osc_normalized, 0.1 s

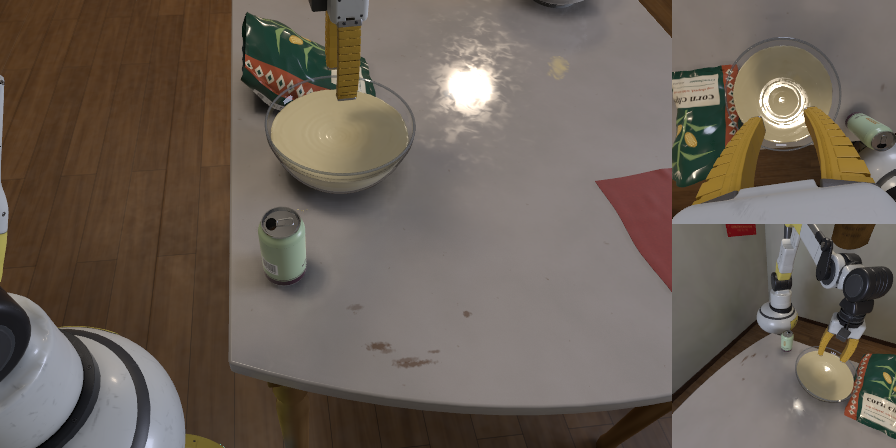R 450 -428 189, 0 0 -100, -100 -8 0, 61. Camera -253 -327 706, 62 -9 -78, -12 -99 2

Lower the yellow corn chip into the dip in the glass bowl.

[-0.002, 0.003, 0.003, 0.000, 0.000, 0.000, -0.08]
